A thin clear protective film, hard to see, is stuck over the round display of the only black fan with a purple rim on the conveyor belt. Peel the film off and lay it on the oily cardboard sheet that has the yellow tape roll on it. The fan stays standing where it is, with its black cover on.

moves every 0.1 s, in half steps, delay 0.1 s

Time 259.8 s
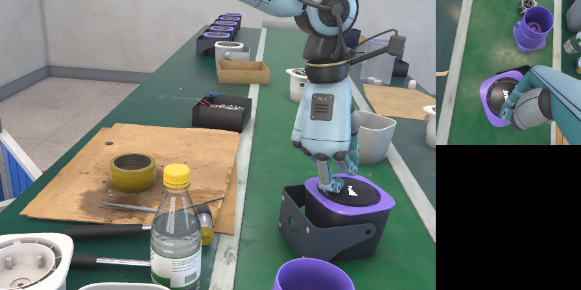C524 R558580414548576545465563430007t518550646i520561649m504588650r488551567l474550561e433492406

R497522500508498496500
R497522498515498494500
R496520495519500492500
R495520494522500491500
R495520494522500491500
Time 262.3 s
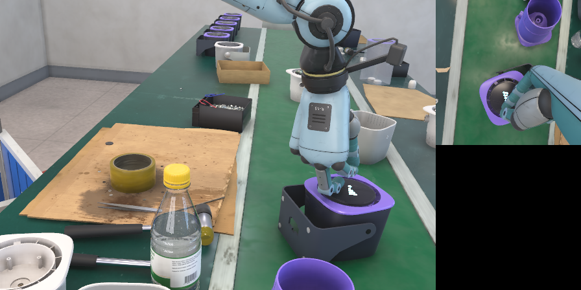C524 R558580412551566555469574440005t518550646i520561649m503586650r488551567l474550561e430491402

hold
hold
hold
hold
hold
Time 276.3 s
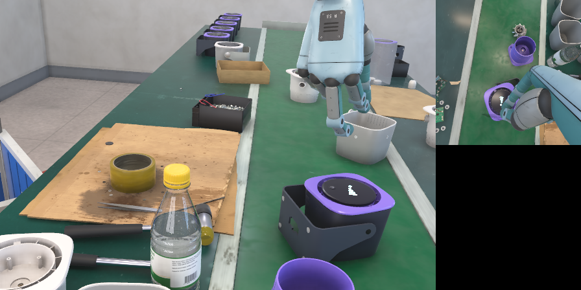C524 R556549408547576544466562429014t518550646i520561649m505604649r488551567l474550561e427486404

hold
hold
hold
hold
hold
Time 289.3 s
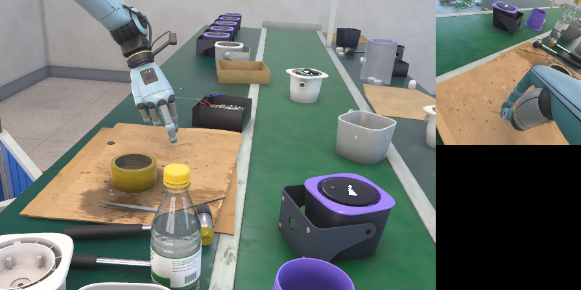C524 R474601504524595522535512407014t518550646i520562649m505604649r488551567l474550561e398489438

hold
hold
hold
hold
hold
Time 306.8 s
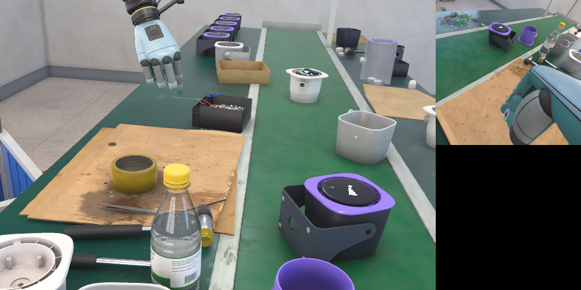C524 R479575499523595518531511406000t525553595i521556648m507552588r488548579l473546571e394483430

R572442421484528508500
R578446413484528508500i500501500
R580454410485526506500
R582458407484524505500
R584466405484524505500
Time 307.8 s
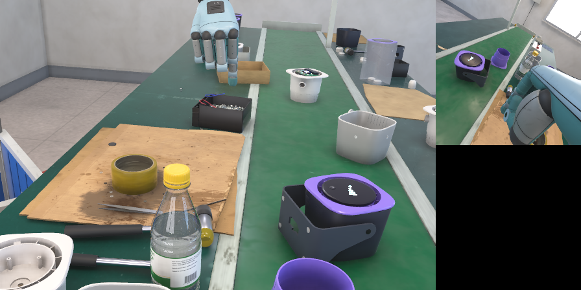C524 R509559463515599493497493400000t525552595i521555647m507552589r488548579l473546571e412485431

R588500403486522505500
R589506402485522504500
R586512402485522504500
R586520402485522506500
R585528404485524506500
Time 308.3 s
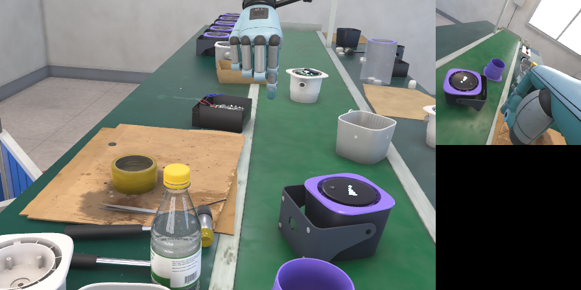C524 R527559443510598482482484403000t525552595i521555647m507552589r488548579l473546571e427490432

R585536404485524506500
R582544407484524505500
R577552410485522504500
R567556420486522505500
R559554432488518503500
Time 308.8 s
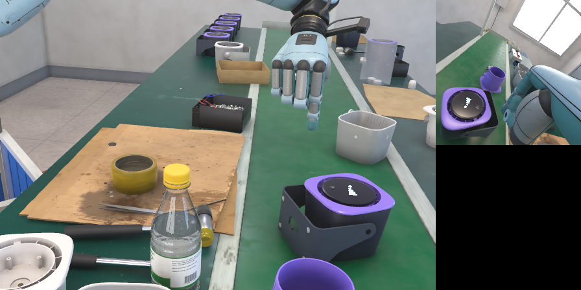C524 R543567424501596472468474409000t525552595i521555647m507552589r488548579l473546571e446501431

R545546446490516503500
R533536462493510502500
R518522476494506501500
hold
hold
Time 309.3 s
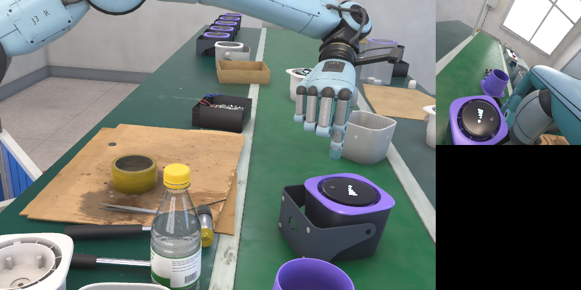C524 R550575414496594467461468414000t525552595i521555647m507552589r488548579l473546571e458511429

hold
hold
hold
hold
hold
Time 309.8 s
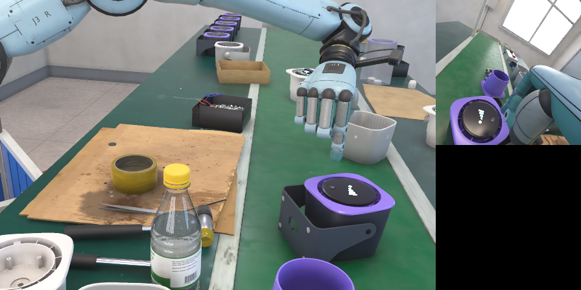C524 R550575414497594466460468414000t525552595i521555647m507552589r488548579l473546571e459511429

hold
hold
hold
hold
hold
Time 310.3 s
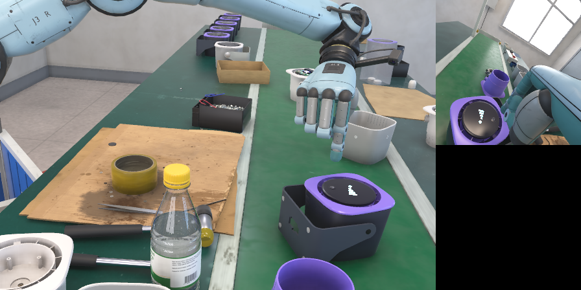C524 R550575414497594466461468414000t525552595i521555647m507552589r488548579l473546571e459511429

hold
hold
hold
hold
hold
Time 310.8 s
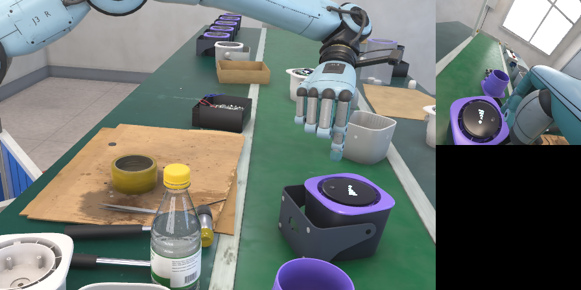C524 R550575414497594466461468414000t525552595i521555647m507552589r488548579l473546571e459511429

hold
hold
hold
hold
hold
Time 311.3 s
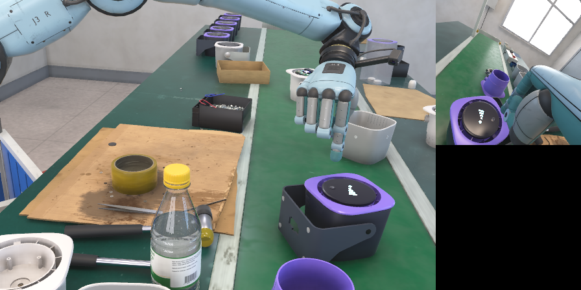C524 R550575414497594466461468414000t525552595i521555647m507552589r488548579l473546571e459511429

hold
hold
hold
hold
hold
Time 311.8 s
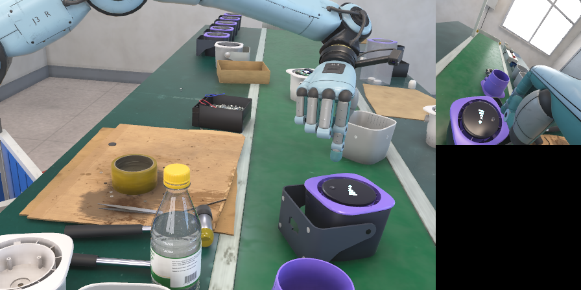C524 R550575414497594466461468414000t525552595i521555647m507552589r488548579l473546571e459511429

hold
hold
hold
hold
hold
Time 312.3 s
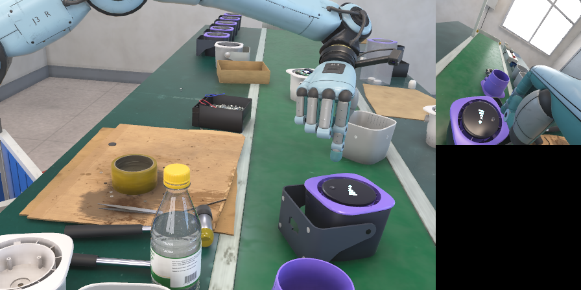C524 R550575414497594466461468414000t525552595i521555647m507552589r488548579l473546571e459511429

hold
hold
hold
hold
hold
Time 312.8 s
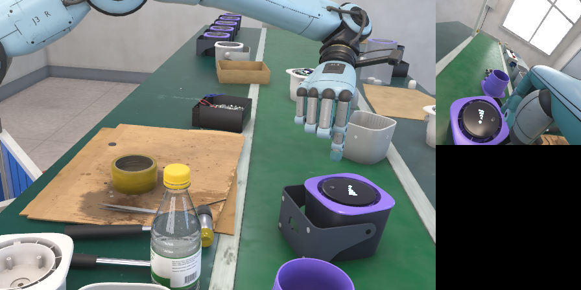C524 R550575414497594466461468414000t525552595i521555647m507552589r488548579l473546571e459511429

hold
hold
hold
hold
hold
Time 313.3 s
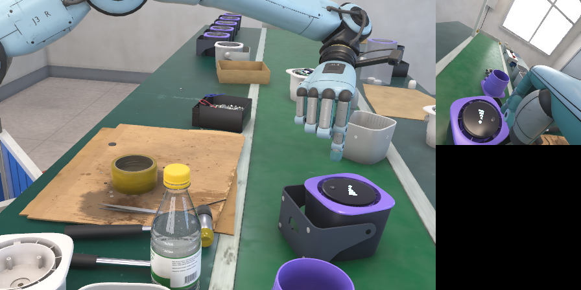C524 R550575414497594466461468414000t525552595i521555647m507552589r488548579l473546571e459511429

hold
hold
hold
R499520492
R496538485
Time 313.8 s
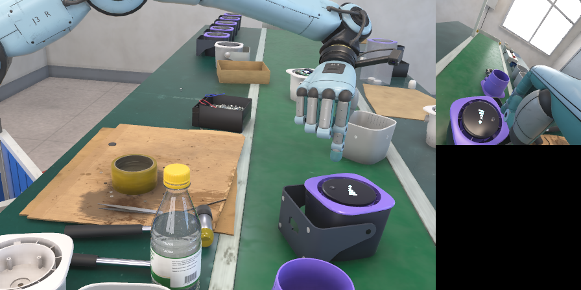C524 R550575414497594466461468414000t525552595i521555647m507552589r488548579l473546571e459511429

R497550480
R499546482
R500534487
R500526493
hold
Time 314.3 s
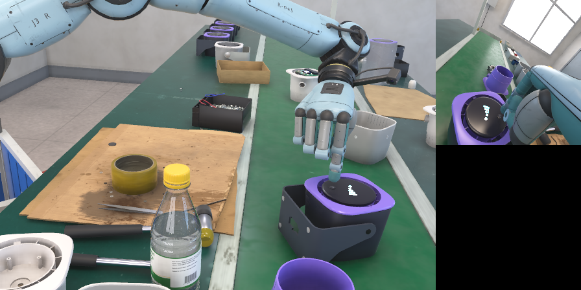C524 R550584411496594466460467414000t525552595i521555647m507552589r488548579l473546571e459513428

hold
hold
hold
hold
R500502500
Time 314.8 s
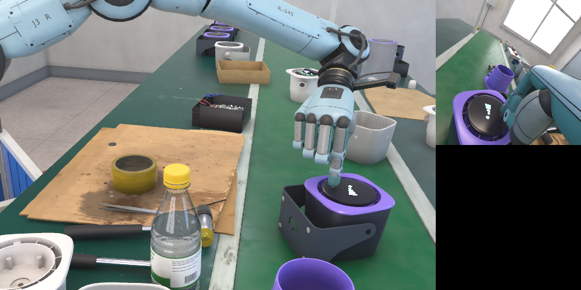C524 R550585411497594466460468414000t525552595i521555647m507552589r488548579l473546571e460513428

R500504500
R500508500
R498508499
R498508499
R500508500
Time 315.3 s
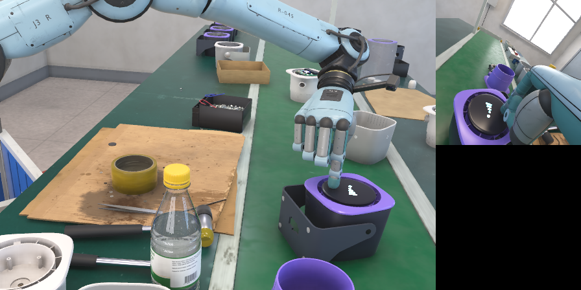C524 R550586411496594466461468414000t525552595i521555647m507552589r488548579l473546571e460514428

R500508500
R500508500
R500508500
R500510500i499503501
R500514500
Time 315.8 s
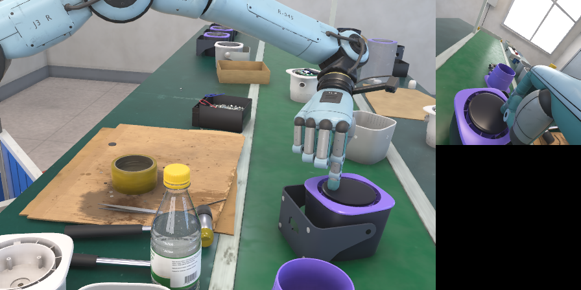C524 R550587411497594466460468414000t525552595i521555647m507552589r488548579l473546571e460514428

R500500500i499504501
hold
R498500499i499504501
hold
Ri499505502
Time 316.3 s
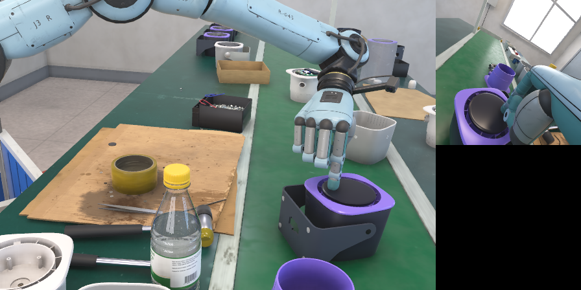C524 R550587411497594466461468414000t525553595i521556648m507552589r488548579l473546571e460514428

hold
hold
R498490499502502501500i499502501
R497480500
R496466502i500501500
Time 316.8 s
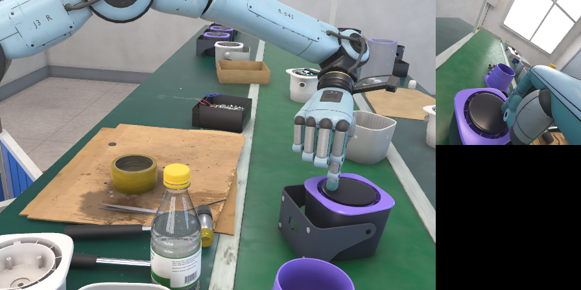C524 R550586411496594466460468414000t525553595i520560649m507552589r488548579l473546571e460514428

R494460505i500499500
R494468505
Ri500501500
Ri500499500
hold
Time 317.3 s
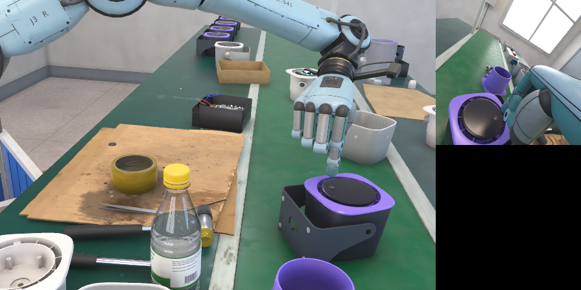C524 R549580412496594467460468414000t525553595i520557648m507552589r488548579l473546571e459512428

hold
hold
hold
hold
R517506498
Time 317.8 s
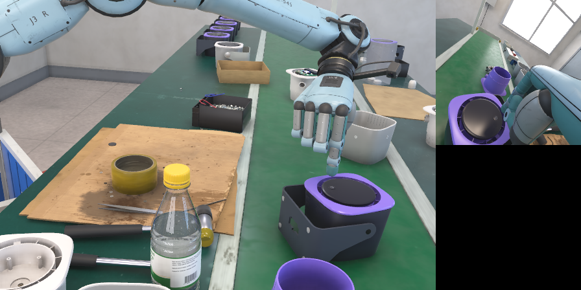C524 R549580412496594467460468414000t525553595i520557648m507552589r488548579l473546571e459512428

R535514494
R546522489
R544526488
R532524491
R516524495
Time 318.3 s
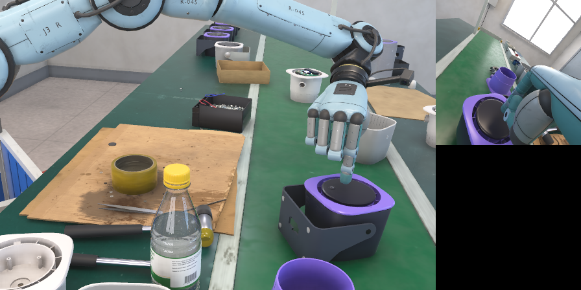C524 R556583410495594467460468414000t525553595i520557648m507552589r488548579l473546571e464516428

R507518498
R503514500
hold
R500506500
hold
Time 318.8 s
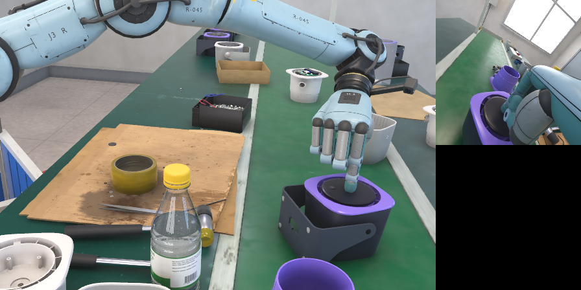C524 R557587410496594467460468414000t525553595i520557648m507552589r488548579l473546571e466519428

Ri500499500
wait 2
R498506499
R500510500
R500516500i500501500
R500522500
R498528499i500502501
R498534499
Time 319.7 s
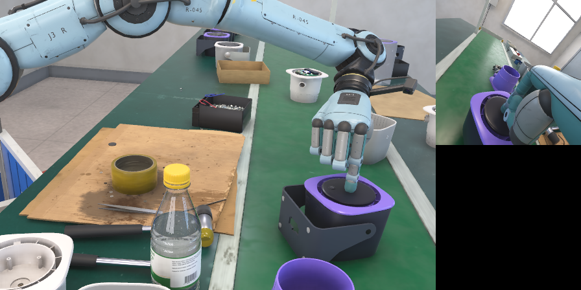C524 R557587410496594467460468414000t525553595i521556648m507552589r488548579l473546571e466519428

R498540499i499503501
R498546499i499500500
R500550497i500499500
R498552496
R498554496i500497499
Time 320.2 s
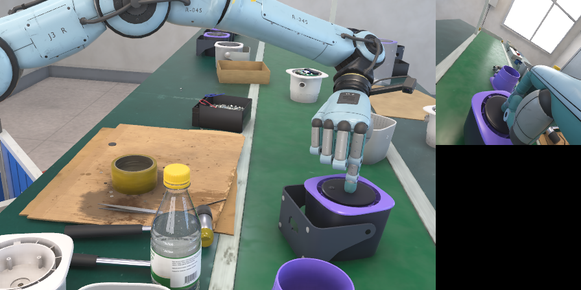C524 R558587410497594466459468414000t525553595i520560649m507552589r488548579l473546571e466519428

Ri501496499
R496556495i501495498
Ri501494498
hold
hold
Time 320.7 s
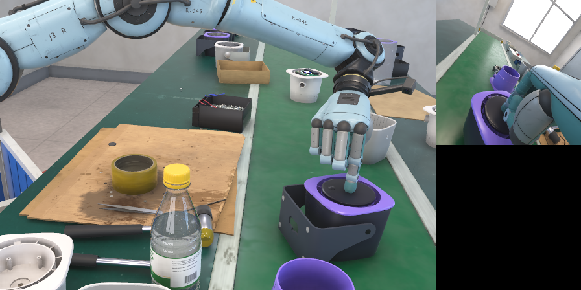C524 R557587410497594465459467415000t525553595i520559649m507552589r488548579l473546571e466520428

R500556497i501495498
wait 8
Ri501495498
hold
hold
R500542497
R500528497i501496498
R500508497i500496498
R498486499i500497498
R498460499i500498499
R497430500
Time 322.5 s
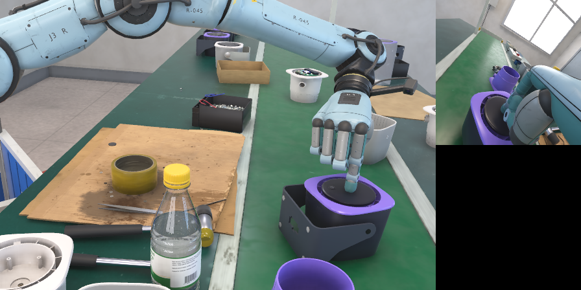C524 R557586410495594466460467414000t525552595i521555647m507552589r488548579l473546571e466519428

R494404501i500501500
R487394500
R476390502
R462392504
R451404506i500501500
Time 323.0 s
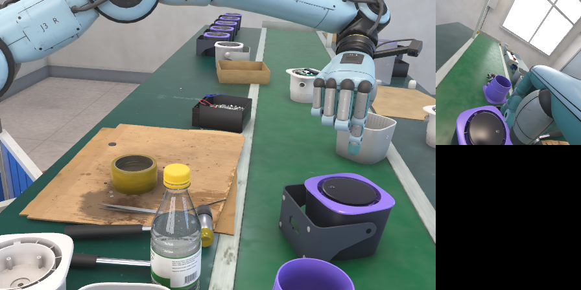C524 R555568410496594467460468414000t525552596i521554647m507552589r488548579l473546571e462514427

R445422506
R456450505
hold
hold
hold
